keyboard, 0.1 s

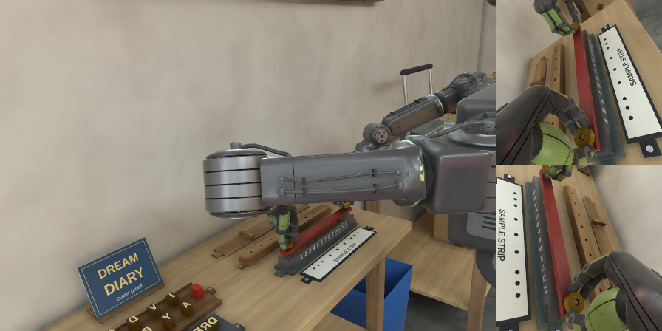R 257 462 1056, 0 100 1, -98 0 -18, 19, tips 14 29 124, 24 63 125, 6 64 125, -10 42 56, -22 42 51. L 58 462 842, 0 100 0, -46 0 -89, 19, tips 15 -29 124, 24 -64 125, 6 -62 124, -10 -43 56, -22 -42 51. Base. Camera 538, -2 29 96, 100 8 0

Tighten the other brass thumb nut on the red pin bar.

R> e6 x15 thumb 0 1 -1 middle -1 0 0 ring 0 1 0 L> d1 e8 x15
